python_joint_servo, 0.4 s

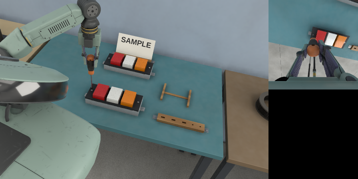R joints -74 116 64 98 58 109 -60, 632 126 229, 0 0 -100, 42 -91 0, 31. Torso joints 608. Base. Camera -64 -344 894, 67 25 -70, 43 -90 10
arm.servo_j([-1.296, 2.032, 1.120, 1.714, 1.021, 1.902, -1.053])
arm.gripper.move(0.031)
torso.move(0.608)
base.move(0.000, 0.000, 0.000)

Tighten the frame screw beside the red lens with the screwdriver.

arm.servo_j([-1.286, 2.045, 1.135, 1.701, 1.013, 1.892, -2.003])
arm.gripper.move(0.000)
